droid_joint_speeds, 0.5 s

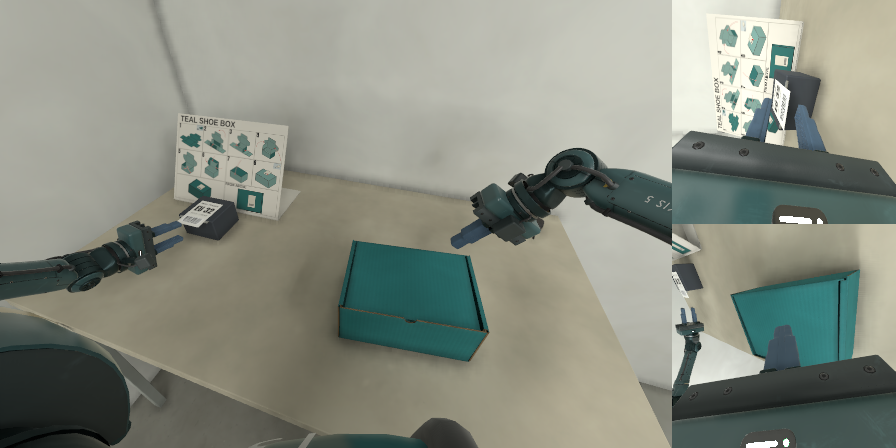R joints 87 30 -91 70 -63 66 -156, 569 -67 195, 0 57 -82, 16 -81 -56, 0. L joints 14 84 -57 72 55 35 -61, 480 600 99, 96 -11 -25, -24 8 -97, 32. Torso joints 423. Base. Head 19 39. Camera 110 29 562, 73 26 -63, 33 -94 0

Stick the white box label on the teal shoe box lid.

[0.04, 0.00, -0.06, 0.00, 0.05, -0.03, -0.02, 0.99, 0.13, -0.09, -0.14, -0.11, 0.36, 0.03, -0.15, 0.71, 0.000, 0.000, 0.000, 0.000, 0.00, 0.00]
